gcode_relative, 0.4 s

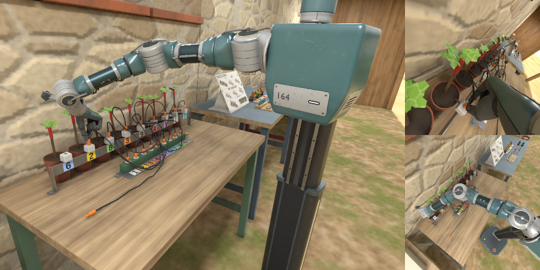R 348 -695 168, 2 -4 -100, -86 -51 0, 0, tips 15 38 125, 16 57 126, 7 44 69, -10 40 61, -21 40 54. Base. Camera 688 250 558, -68 -64 -37, -70 71 6

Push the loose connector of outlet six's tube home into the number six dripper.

G91 G1 X2.3 Y17.3 Z24.7 A1.2 B0.3 C-4.7 S10.6
M100 (thumb) -0.1 -3.3 -0.2
M100 (index) -0.6 3.3 -0.1
M100 (middle) 0.0 -0.3 1.3
M100 (ring) -0.3 1.7 2.9
M100 (little) -0.3 1.0 2.6
